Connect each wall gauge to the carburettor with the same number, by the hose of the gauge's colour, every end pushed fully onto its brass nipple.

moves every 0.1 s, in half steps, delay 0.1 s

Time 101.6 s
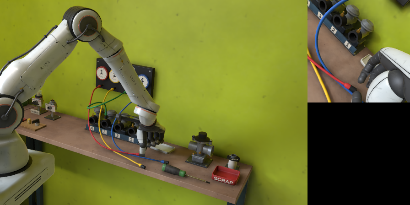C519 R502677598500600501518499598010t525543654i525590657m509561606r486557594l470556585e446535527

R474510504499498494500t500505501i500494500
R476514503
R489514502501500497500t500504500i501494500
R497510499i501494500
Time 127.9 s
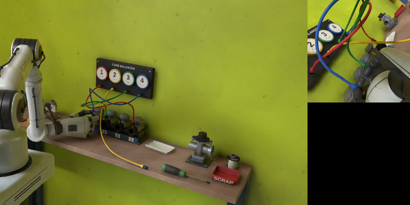C519 R436658661537494593593499463000t526552655i526577657m510564589r485561580l469559573e385571577

R500498496t501514493i503487492
R500500496t501500500i500499500
Rt500499500i499501500
Rt500498500i499502500
R502498499t499498500i499503500
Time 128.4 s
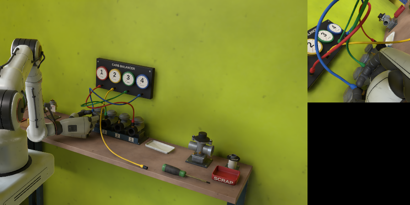C519 R436658660537494593593499462000t527551656i526578658m509564589r485561580l469559573e385571577

Rt500497500i500503500
Rt499493499i499509499m500499506r500500504l501498503
Rt499493499i499510499m500498510r500498505l500498504
Rt498497499m500498511r501496506l501497508
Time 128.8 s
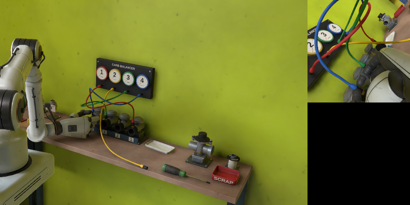C519 R436658660537494593593499462007t526545655i525585657m510562593r485560582l469558574e385571577

Rm499500509r500498508l500499505
R500498496m499501506r500499506l501500504
R497496488m500500503r500501505l501500502
R494492478i500499500m500500502r500500503l501500502
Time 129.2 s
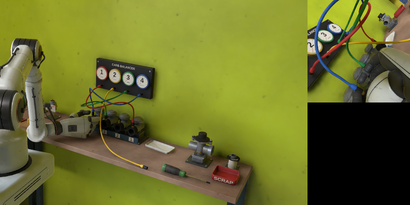C519 R436658660537494593593499462011t524544654i525590657m509562604r486557591l469557581e385570577

R488490468r500500503l500500502
R483490461497496499500l500500502
R480490459495490496500
R478492460493484492500l501499501
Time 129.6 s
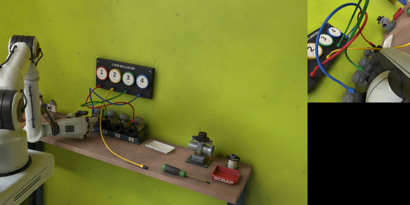C519 R433656653535496593593498464010t524544654i525590657m509561605r486557594l469556584e383566575

R476494461490476487500
R476496461487470487500
R481498460486470485500
R483496461486470485500
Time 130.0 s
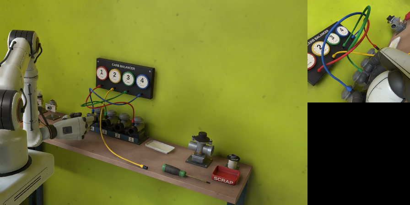C519 R427656645518502598598488483010t524544654i525590657m509561605r486557594l470555584e386561574

R487496459486468485500
R490494457486468485500
R497496453484468486500
R503498451484468486500
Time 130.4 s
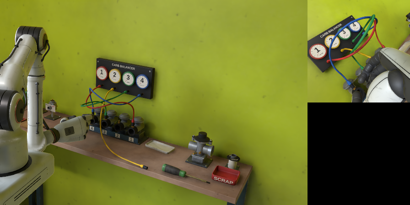C519 R423656638498512599597477505010t524544654i525590657m509561605r486557594l470555584e393558572

R512500446486468485500
R523502442487470487500
R536502440489474486500
R551502441491478485500
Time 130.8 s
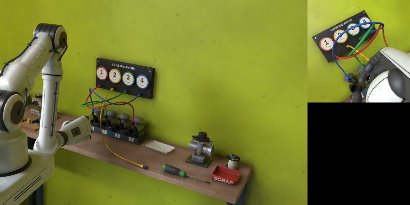C519 R424657625476526594589468531010t524544654i525590657m509561605r486557594l470555584e420554565

R562502444492482486500
R573502444492486484500
R581502441491488482500
R588500440488490479500
